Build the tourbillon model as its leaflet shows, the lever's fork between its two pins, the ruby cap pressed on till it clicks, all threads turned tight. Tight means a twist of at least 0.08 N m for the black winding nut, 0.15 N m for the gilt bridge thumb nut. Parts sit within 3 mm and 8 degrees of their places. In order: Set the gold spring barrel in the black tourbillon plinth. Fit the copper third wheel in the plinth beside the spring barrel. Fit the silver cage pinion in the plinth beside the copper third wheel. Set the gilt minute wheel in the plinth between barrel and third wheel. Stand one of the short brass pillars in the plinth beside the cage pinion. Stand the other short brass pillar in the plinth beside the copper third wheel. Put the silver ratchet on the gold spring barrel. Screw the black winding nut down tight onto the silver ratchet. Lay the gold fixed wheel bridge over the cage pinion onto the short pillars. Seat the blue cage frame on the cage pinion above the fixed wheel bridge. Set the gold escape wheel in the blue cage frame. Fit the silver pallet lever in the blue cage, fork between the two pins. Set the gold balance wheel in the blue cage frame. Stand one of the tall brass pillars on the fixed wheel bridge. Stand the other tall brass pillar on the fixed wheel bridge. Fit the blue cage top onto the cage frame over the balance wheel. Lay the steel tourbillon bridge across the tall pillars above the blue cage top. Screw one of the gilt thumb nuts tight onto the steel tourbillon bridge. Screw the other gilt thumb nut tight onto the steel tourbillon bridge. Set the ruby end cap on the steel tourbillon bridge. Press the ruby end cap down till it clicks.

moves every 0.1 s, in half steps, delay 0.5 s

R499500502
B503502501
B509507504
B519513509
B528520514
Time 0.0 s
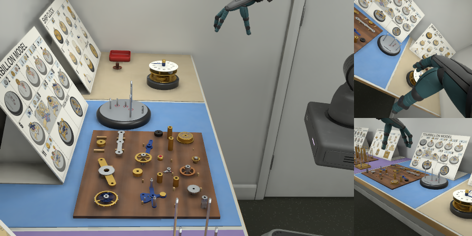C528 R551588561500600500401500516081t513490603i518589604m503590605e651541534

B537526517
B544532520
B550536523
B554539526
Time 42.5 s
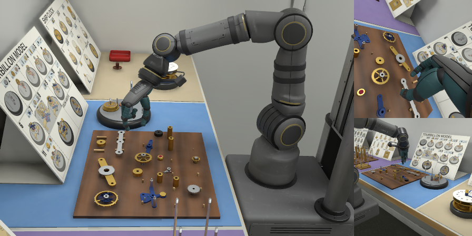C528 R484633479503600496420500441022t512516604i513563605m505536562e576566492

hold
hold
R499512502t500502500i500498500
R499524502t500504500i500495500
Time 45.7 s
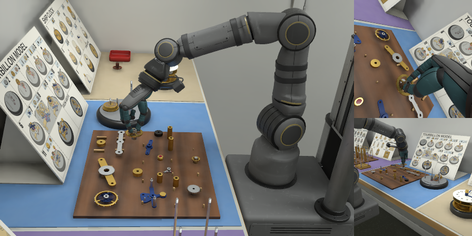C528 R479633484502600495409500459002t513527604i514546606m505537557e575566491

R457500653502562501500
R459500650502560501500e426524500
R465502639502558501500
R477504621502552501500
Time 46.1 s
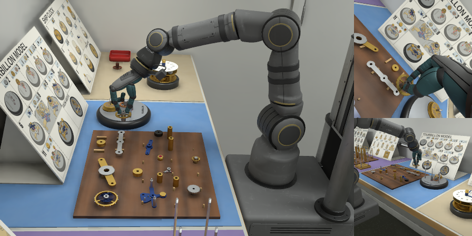C528 R470633507501600494401501490002t513527604i514546606m505537557e567567491

R490508598502546501500
R500514565502534501500
R503516538
R503514517502510501500
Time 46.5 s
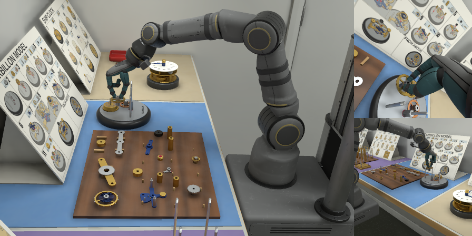C528 R464633530499600494402501522002t513527604i514546606m505537557e556570491

R501508507
hold
hold
hold
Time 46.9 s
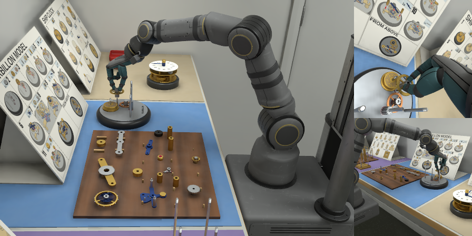C528 R462634543498600495409500542002t513527604i514546606m505537557e550573491

hold
R498500499
R497502501502500501500
R497506501
R497508501
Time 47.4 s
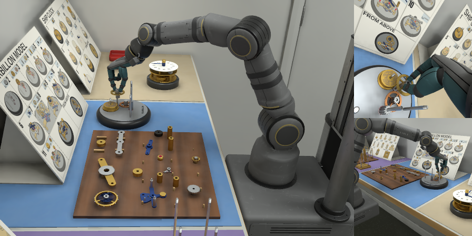C528 R462636543498600496410500543002t513527604i514546606m505537557e550573491

R498508499
R500508500
R500508500
R499508502
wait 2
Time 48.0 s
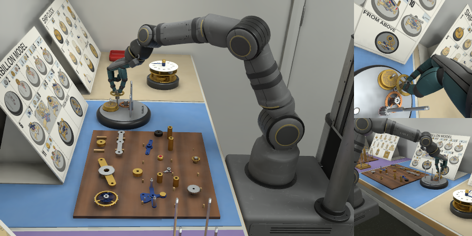C528 R462637544497600496410499543002t513527604i514546606m505537557e550573491

R500500500
hold
hold
R500506500
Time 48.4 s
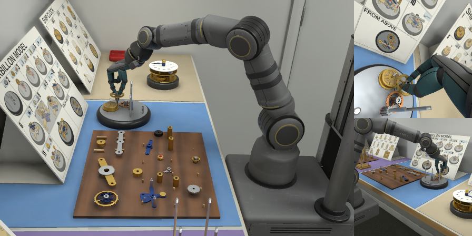C528 R462638544497600496410499543002t513527604i514546606m505537557e550573491

R500512500
R500522500
R500526500
R500524500
R499518502
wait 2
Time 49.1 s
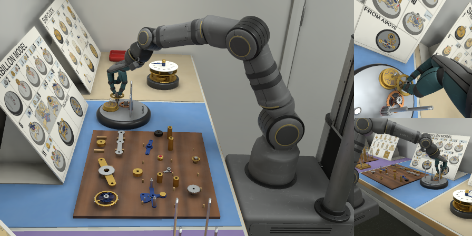C528 R462639543497600496410499543002t513527604i514546606m505537557e549573491

hold
hold
Rt500503499i500497499
R500498500t500499500i500499500
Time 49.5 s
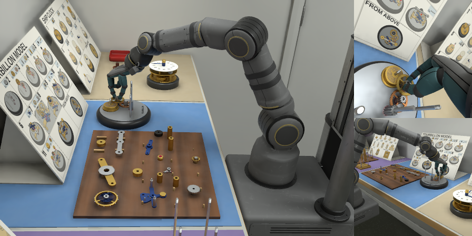C528 R462643544497600496410499543002t513527604i514546606m505537557e548574492

Ri500501500
R500496500t500499500i500502500
R500488500t500498500i500503500
R500476500t500497500i500503500
R500450500t500496500i499507500m500500502
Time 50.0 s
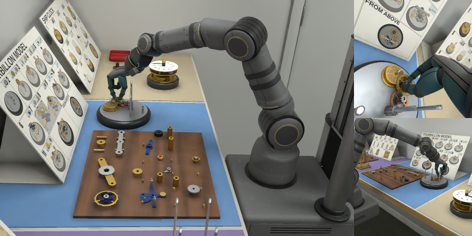C528 R462643544497600496410499543003t513526604i513547606m505537557e548574492

R500428496t500498500m500501503
R507420465500506500500t500501500m500501503
R516426429500512500500t500501500m500500502
R534448389500518500500m500500502
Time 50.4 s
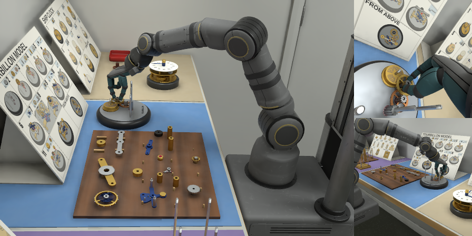C528 R462642544497600496410499543005t513525604i514548606m505537557e549574492

R551470365498522499500
R564490349496524498500
R569502342496524498500m500500501
R569504340497522501500
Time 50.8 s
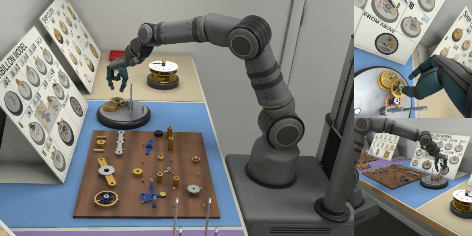C528 R463632541497600496410499544011t513523604i513555606m505537560e554571489

R568500341499522502500
R569496340501524503500m500499501
R570496341499524502500
R571498339500524500500
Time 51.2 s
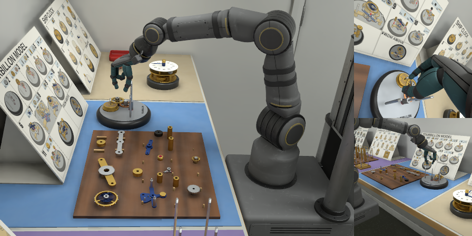C528 R471627521497600496416500554011t513523604i513556606m505537561e572566491

R573498340498524499500
R577500341498524499500
R582504344498522499500
R593518357498522499500
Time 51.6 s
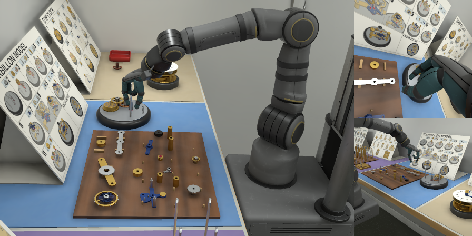C528 R481627496496600495423500564011t513523604i513556606m505537562e581566498

R600534371498522499500
R589556402498522499500
R569572432498518499500
R540572462498514499500
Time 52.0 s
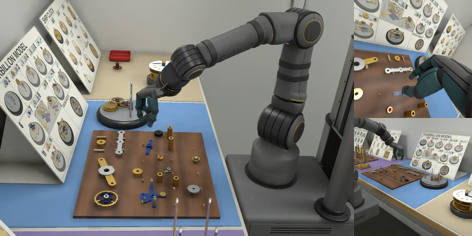C528 R493627471494600495432499574011t513523604i513556606m505536562e581566495

R521562481
R508540493
hold
R500508500500502500500
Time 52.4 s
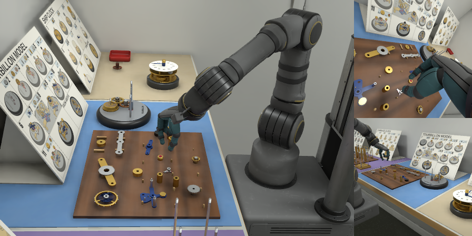C528 R505631453493600495440499580011t513523604i513556606m505536562e580566491

hold
hold
hold
hold
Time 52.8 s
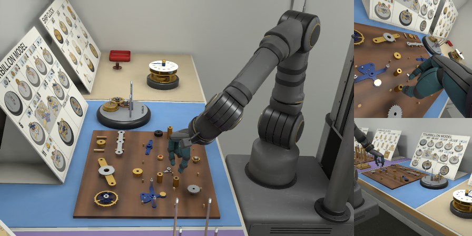C528 R511641449493600495445500584011t513523604i513556606m505536562e578566487

hold
R498510504t500498500i500503499
R497522505
R497536505t500498500
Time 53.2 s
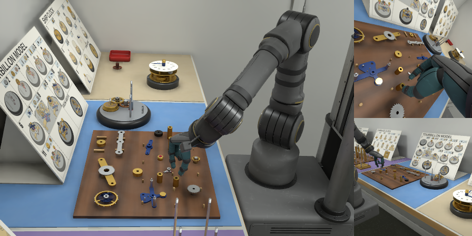C528 R511642448492600495446500584011t513523604i513556606m505536562e577566486

R498542504i500501500
R499536502
R499526502
R499514502
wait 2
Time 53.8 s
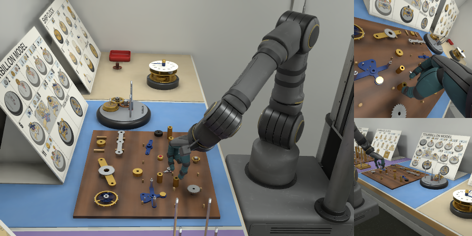C528 R511645449492600496446500584014t512521604i513558605m505536562e577566485

hold
R499500502t500502500i500499500
Rt500505500i500496500
hold
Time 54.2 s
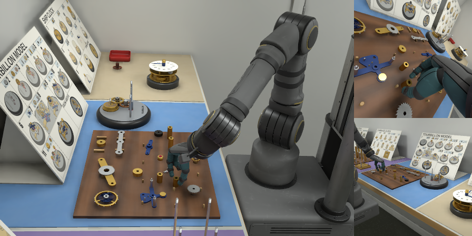C528 R511649449492600496446500584014t512521604i513558605m505536562e575566483

Rt500504500i500496500
Rt500504500i500496500
Ri500496500
Rt500504500i500496500
Rt500500501i500496500
Rt500503499i500497499
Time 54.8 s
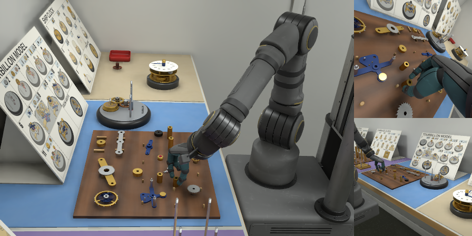C528 R511650449492600495446500584008t513525604i513555605m505536562e575566483

Rt501506498i501494498m500500498
Rt501507497i501495498m500500497
Rt501508498i501493498
Rm500500497
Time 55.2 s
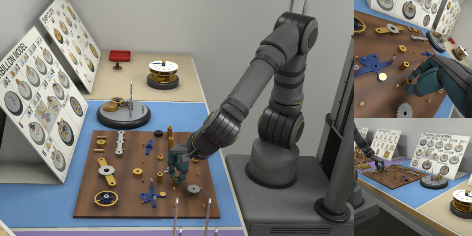C528 R511650449492600495446500584004t513528605i513552605m505536562e575566483

Rm500500497
hold
hold
R499486502m500500497
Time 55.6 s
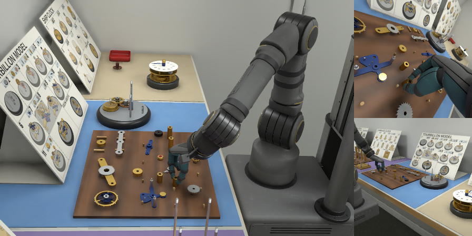C528 R511650449492600495446500584003t513528604i513551605m505536560e575566483

R499472502500498500500
R496444503500494500500
R491422504500488500500
R474398516498478499500
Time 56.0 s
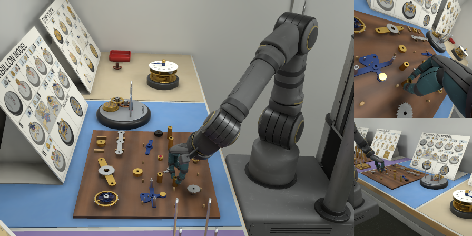C528 R511650449492600495446500584003t513529604i513551605m505536557e575566483

R451384531500470500500e523500552
R423392555500466500500
R402414578500464500500
R392442602500464500500
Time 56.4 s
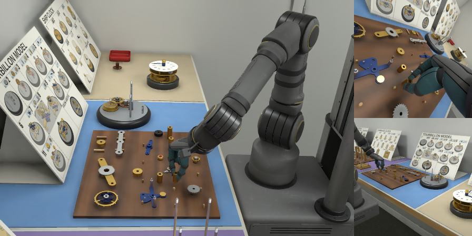C528 R510643449493600495444500583003t513529604i513551605m505536555e577566486

R394466619500464500500
R410482636502464501500
R430492651501464503500
R446496659501464503500
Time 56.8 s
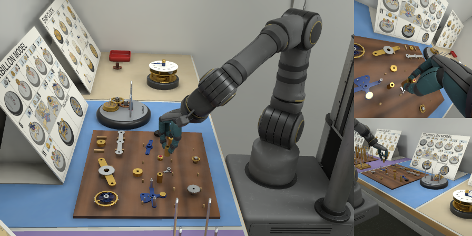C528 R503628453494600494432500574003t513529604i513551605m505536555e580566492

R455498663499464502500e513508540
R456500664499464502500e501508537
R457500662499464502500e488506532
R459500659501466503500e475506527
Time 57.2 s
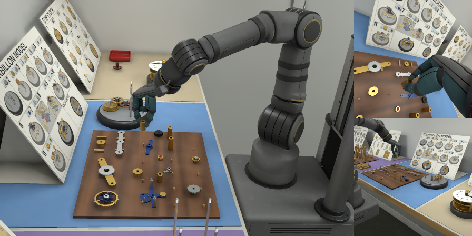C528 R486622474496600493418501557003t513529604i513551605m505536555e582566497

R464500650504468502500e468508535
R478504630504470502500e476514551
R493508606502472501500e490520563
R503516573502478501500
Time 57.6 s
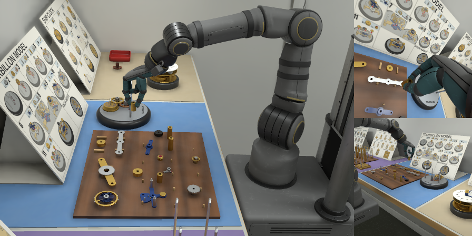C528 R479622499497600491409501540003t513529604i513551605m505536555e583567503

R503520542
R502516519
hold
hold
